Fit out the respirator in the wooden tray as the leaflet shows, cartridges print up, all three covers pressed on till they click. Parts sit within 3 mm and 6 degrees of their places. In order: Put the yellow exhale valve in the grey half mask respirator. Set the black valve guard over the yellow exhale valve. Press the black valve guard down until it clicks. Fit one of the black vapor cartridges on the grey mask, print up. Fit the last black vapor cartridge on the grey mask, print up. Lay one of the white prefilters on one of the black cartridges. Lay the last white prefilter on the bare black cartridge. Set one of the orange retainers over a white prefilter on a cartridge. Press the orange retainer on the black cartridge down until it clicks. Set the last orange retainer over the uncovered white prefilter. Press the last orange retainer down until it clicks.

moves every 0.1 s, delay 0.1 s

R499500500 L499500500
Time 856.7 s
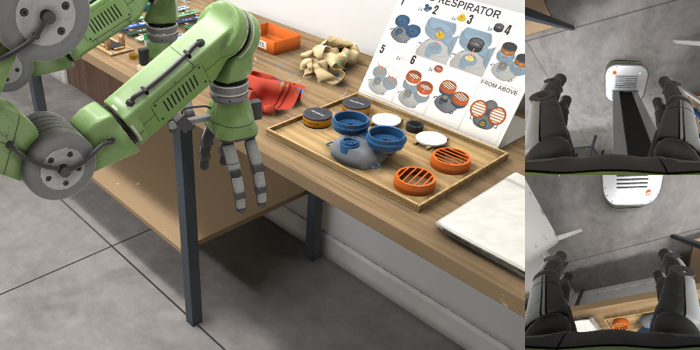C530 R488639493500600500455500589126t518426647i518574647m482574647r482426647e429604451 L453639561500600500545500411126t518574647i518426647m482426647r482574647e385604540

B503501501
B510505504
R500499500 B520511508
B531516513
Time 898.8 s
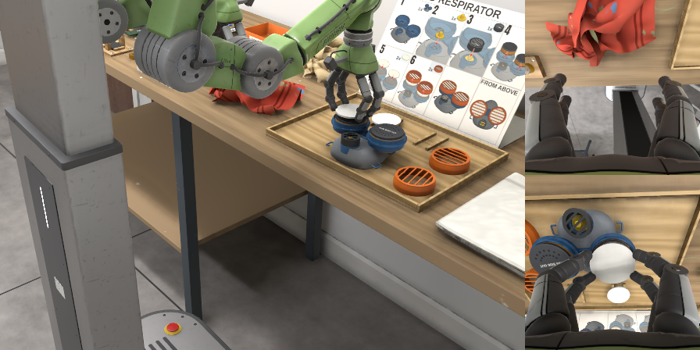C530 R550653591500600500433500574056t519464646i518536646m482535646r482465646e494609541 L478639637500600500561500421126t518574647i518426647m482426647r482574647e415604603

R499503499t500499500i500501500m500501500r500499500
Rt500499500i500501500m500501500r500499500
Rt500498500i500502500m500502500r500498500
Rt500498500i500502500m500502500r500498500
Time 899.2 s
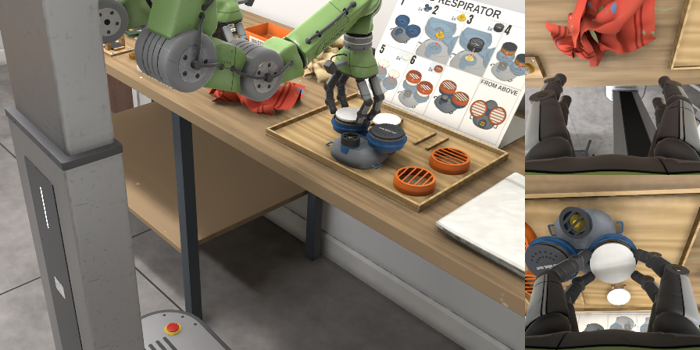C530 R550654591500600500433500575060t519463647i518538647m482537646r482463646e494610541 L478639637500600500561500421126t518574647i518426647m482426647r482574647e415604603

Rt500496500i500504500m500504500r500496500
Ri500503500r500496500
Ri500502500
Rr500498500
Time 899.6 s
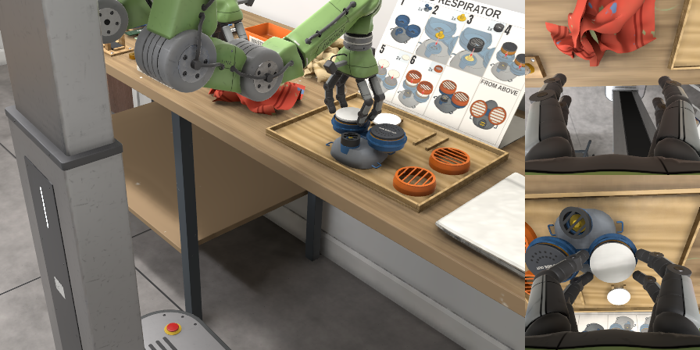C530 R550654591500600500433500575067t518459647i518541647m482541646r482459646e494610541 L478639637500600500561500421126t518574647i518426647m482426647r482574647e415604603

Rt499500500m500501500
Rt499500500
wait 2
R500492500
R502486502
R508484509
R515490516t500498500i500502500m500502500r500498500
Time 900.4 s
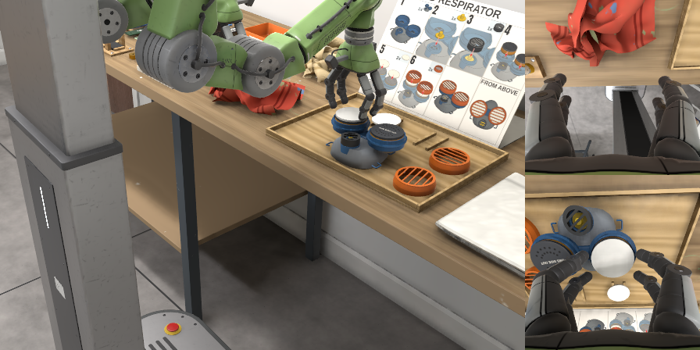C530 R551649592500600500433500575067t518459647i518541647m482541646r482459646e496607543 L478639637500600500561500421126t518574647i518426647m482426647r482574647e415604603

R526501527
R534512535
R538518540
R538520540
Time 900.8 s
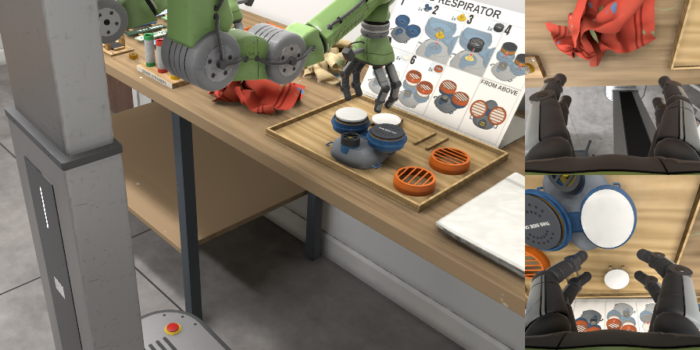C530 R564653606499600499433500575070t518457647i518543647m482543646r482457646e509606555 L478639637500600500561500421126t518574647i518426647m482426647r482574647e415605603

R532519534
R523517525
R512515514
R505512505
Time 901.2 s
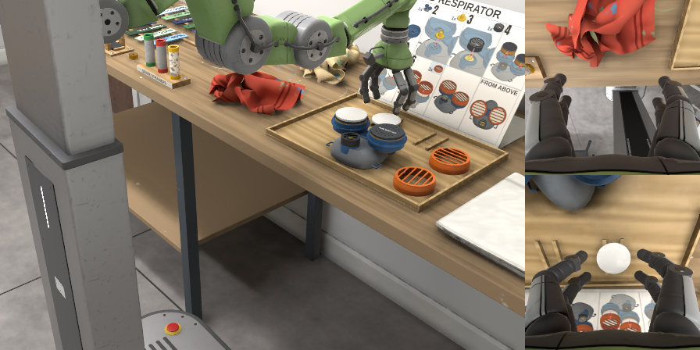C530 R574660617499600499433500575070t518457647i518543647m482543646r482457646e519603565 L478639637500600500561500421126t518574647i518426647m482426647r482574647e414604603

R500508500
hold
hold
hold
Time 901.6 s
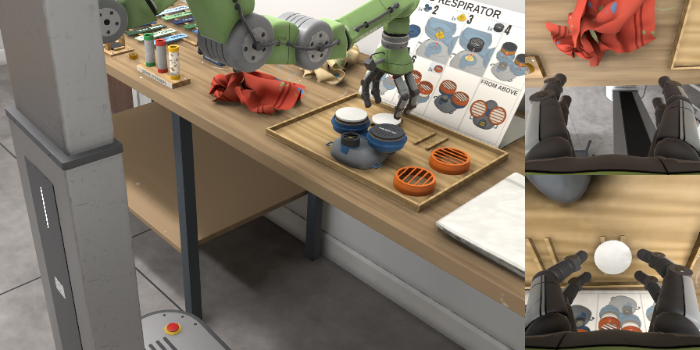C530 R575662618500600500433500575070t518457647i518543647m482543646r482457646e519604565 L478639637500600500561500421126t518574647i518426647m482426647r482574647e414604603

hold
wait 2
R500507500
R501515501
R501518501
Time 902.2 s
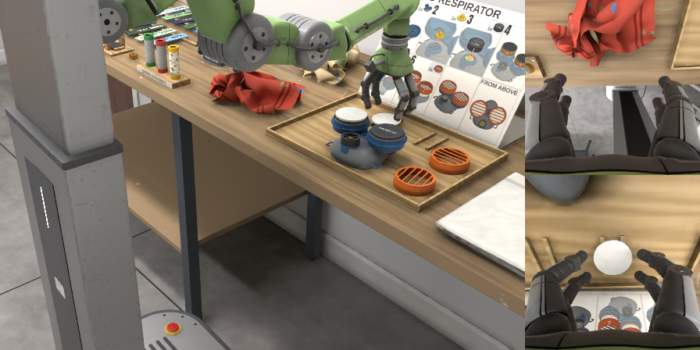C530 R575665618500600500433500575070t518457647i518543647m482543646r482457646e519605565 L478639637500600500561500421126t518574647i518426647m482426647r482574647e414604603

R500515501t500503500i500497500m500497500r500503500
R499509500t500505500i500495500m500495500r500505500
R499504499t500505500m500495500
Rt500505500i500495500m500495500r500505500
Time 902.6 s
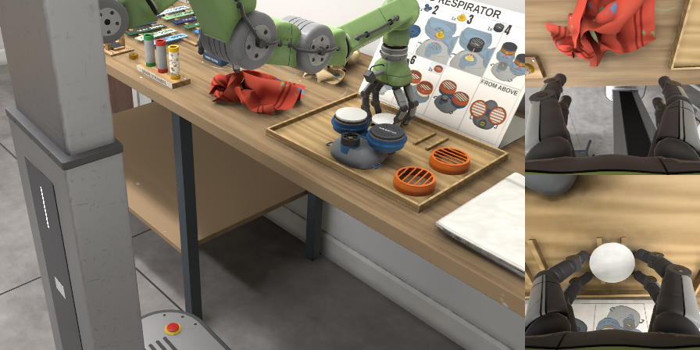C530 R575670618500600500433500575062t518461647i518539647m482539646r482461646e519606565 L478639637500600500561500421126t518574647i518426647m482426647r482574647e414604603

R499499499t500504500i500495500m500495500r500505500
Rt500504500i500494500m500495500r500506500
Rt500507499i500489499m500490499r500510499
R499498499t500510498i500486497m500486497r500514497
R499492499
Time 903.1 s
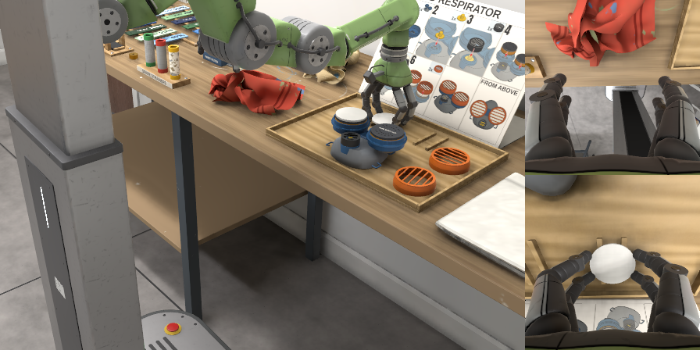C530 R575670618500600500433500575056t518464647i518536647m482536647r482465647e519607565 L478639637500600500561500421126t518574647i518426647m482426647r482574647e414604603

R499483497m500487498r500513498
R498469491i500488498m500488498r500512498
R495461481
R492462465
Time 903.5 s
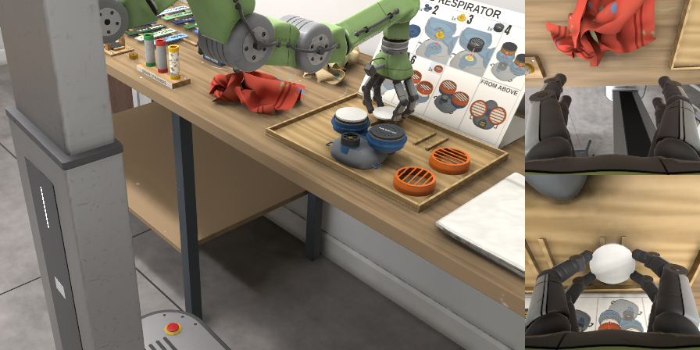C530 R575661616500600500433500575055t518465646i518535646m482535646r482465646e517605563 L478639637500600500561500421126t518574647i518426647m482426647r482574647e414604603

R489470450
R487478441
R486483438
R487487440
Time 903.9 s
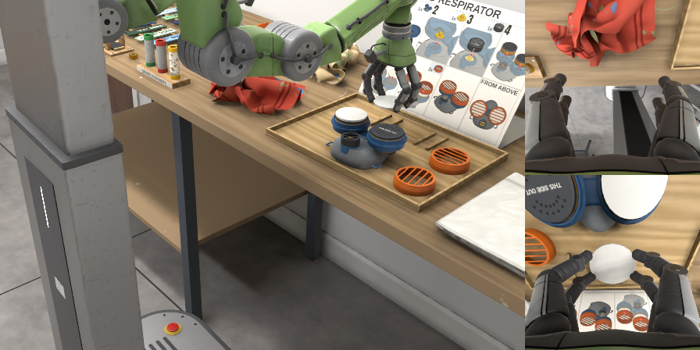C530 R571650596501600501433500575055t518465646i518535646m482535646r482465646e509606549 L478639637500600500561500421126t518574647i518426647m482426647r482574647e414604603

R488489445
R490493456e481493477
R492498467e485493484 Le500501500
R495505480
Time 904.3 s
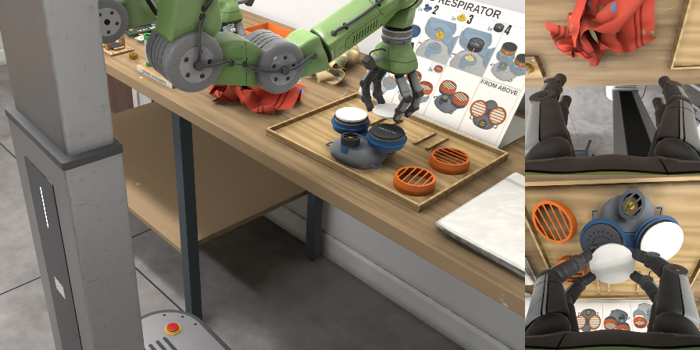C530 R567646576501600501433500575055t518465646i518535646m482535646r482465646e501604539 L478639637500600500561500421126t518574647i518426647m482426647r482574647e415604603

R497510491
R499507497
hold
hold
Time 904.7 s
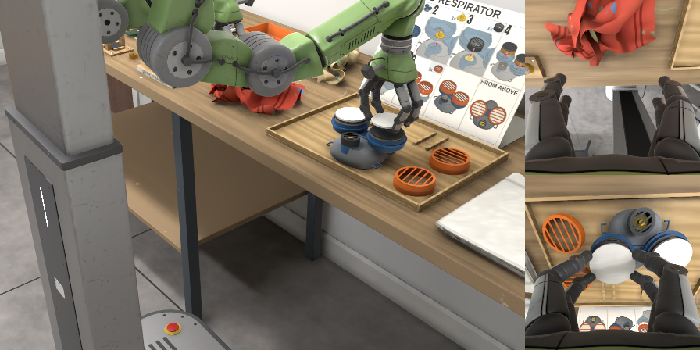C530 R566649572500600500433500575055t518465646i518535646m482535646r482465646e500606538 L478639637500600500561500421126t518574647i518426647m482426647r482574647e415605603

hold
hold
hold
hold
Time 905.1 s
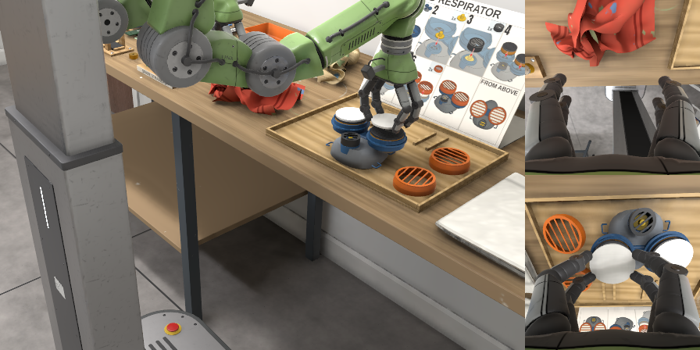C530 R566649572500600500433500575055t518465646i518535646m482535646r482465646e500606538 L478639637500600500561500421126t518574647i518426647m482426647r482574647e415605603

R500504501
R501509501
R501511501
R500510500t500506499i500491499m500491499r500509499
R499506500t500502500i500497500m500497500r500503500
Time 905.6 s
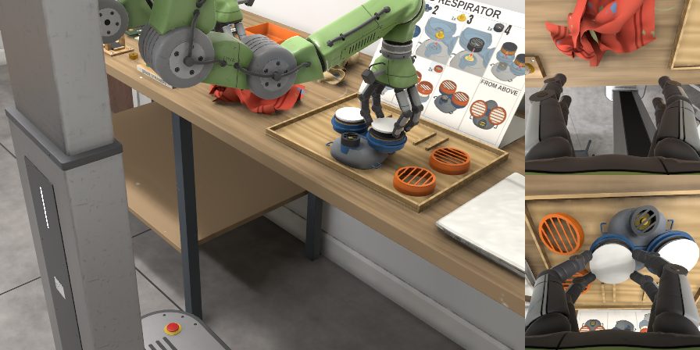C530 R567652572500600500433500575055t518465646i518535646m482535646r482465646e500608538 L478639637500600500561500421126t518574647i518426647m482426647r482574647e415605603

Rt500499500i500501500m500501500r500499500
R499500500t500499500i500501500m500501500r500499500
Rt500498500i500502500m500502500r500498500
Rt500498500i500502500m500502500r500498500
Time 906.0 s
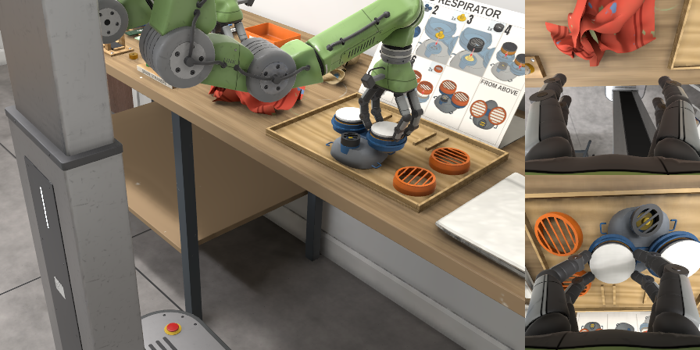C530 R567654572500600500433500575059t519463646i518537647m482537646r482463646e500608538 L478639637500600500561500421126t518574647i518426647m482426647r482574647e415605603

Rt500495500i500504500m500505500r500495500
Rt500496500m500504500
hold
hold
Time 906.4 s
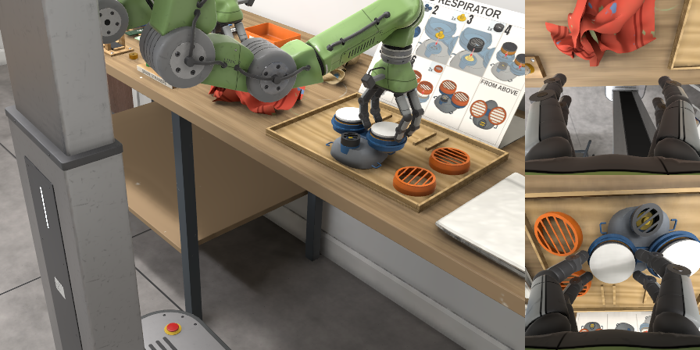C530 R567654572500600500433500575067t519458646i518541646m482541646r482459646e500608538 L478639637500600500561500421126t518574647i518426647m482426647r482574647e415605603

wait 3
R500492499
R504484499
R515481497
R528485495t500498500i500503500m500503500r500497500
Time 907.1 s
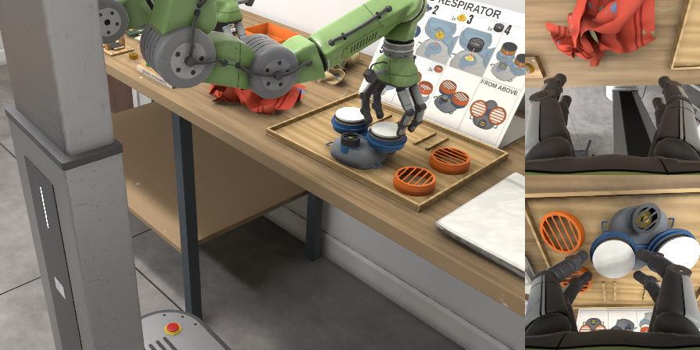C530 R569649572500600500433500575067t519458646i518541646m482541646r482459646e503605539 L478639637500600500561500421126t518574647i518426647m482426647r482574647e415605603

R545493492t500492500i500508500m500508500r500492500
R556502490i500508500m500508500
R557511490
R549518492
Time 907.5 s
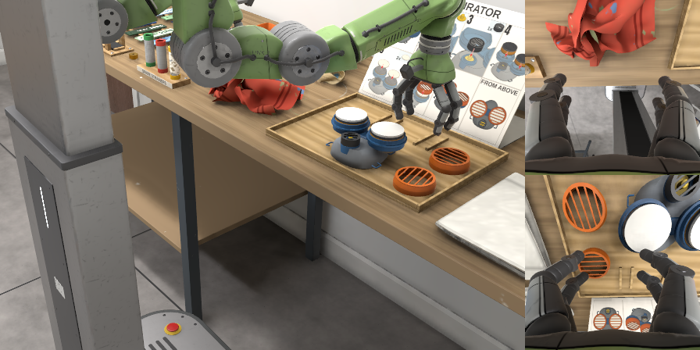C530 R590649569499600499433500575082t519451647i518548647m482548647r482452647e520601542 L478639637500600500561500421126t518574647i518426647m482426647r482574647e415605603

R533526494
R519529496
R507525499501500498500
R501517500
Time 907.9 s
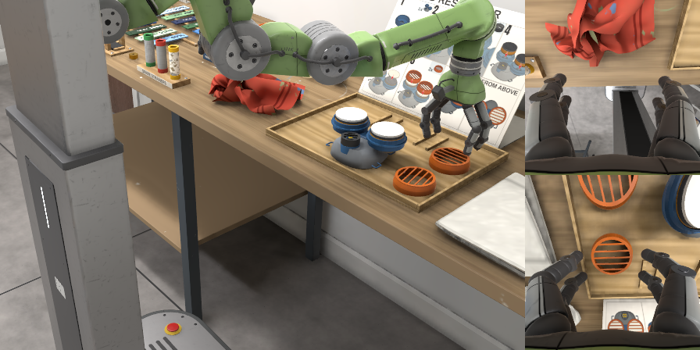C530 R601660568499600500433499575083t519450647i518549647m482549646r482451646e528603543 L478639637500600500561500421126t518574647i518426647m482426647r482574647e414605603

R499509500
hold
hold
hold
hold
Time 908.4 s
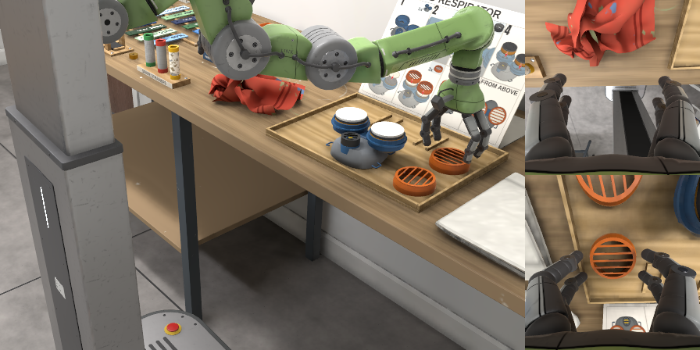C530 R601662568500600500433500575083t519450647i518549647m482549646r482451646e528604543 L478639637500600500561500421126t518574647i518426647m482426647r482574647e415605603

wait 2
R499506501
R499512501
R499514501
R499512500t500504500i500497500m500497500r500503500
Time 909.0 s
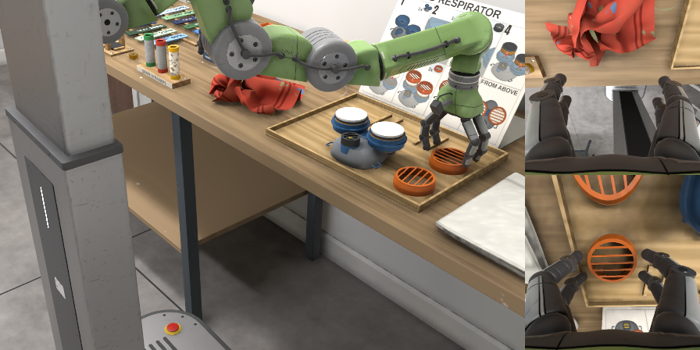C530 R601666568500600500433500575083t519450647i518549647m482549646r482451646e528606543 L478639637500600500561500421126t518574647i518426647m482426647r482574647e415605603

R499508500t500507500i500495500m500495500r500505500
Rt500506500i500495500m500495500r500505500
Rt500503500i500495500m500495500r500505500
Rt500497500i500495500m500495500r500505500
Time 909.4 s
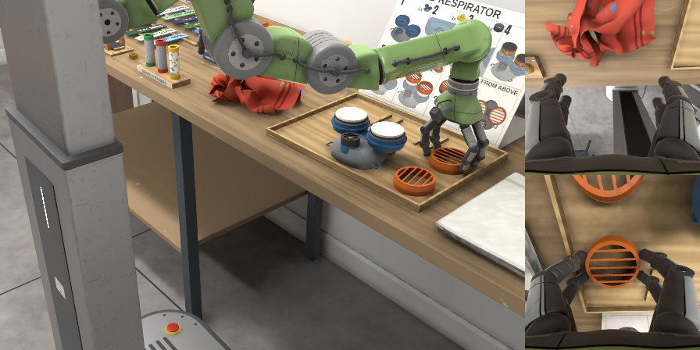C530 R601669568500600500433500575073t519455647i518544647m482544646r482456646e528606543 L478639637500600500561500421126t518574647i518426647m482426647r482574647e415605603

Rt500498500i500499500m500499500r500501500
Rt500504500i500493500m500493500r500508500
R499498500t500510500i500486499m500486499r500515499
R499491500t500512499i500482498m500482498r500519498
R497480500i500482498
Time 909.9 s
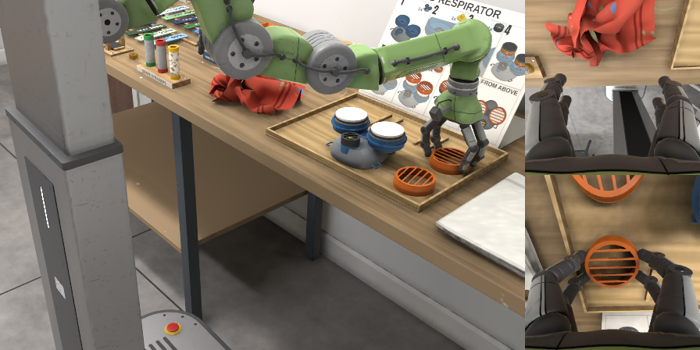C530 R601668568500600500433500575070t519457647i518542647m482542647r482457647e528606543 L478639637500600500561500421126t518574647i518426647m482426647r482574647e415605603

R490463501m500483498r500518498
R481451502
R465450504
R449458506
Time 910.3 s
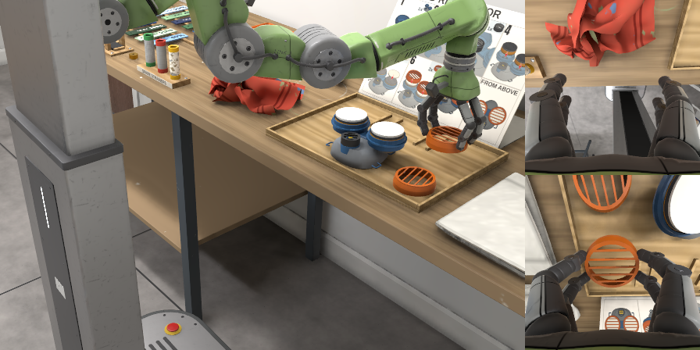C530 R594651569501600501433500575069t519457647i518542647m482541647r482457647e522603542 L478639637500600500561500421126t518574647i518426647m482426647r482574647e415605603

R441469507
R442479508499499501500
R452492506
R464502505
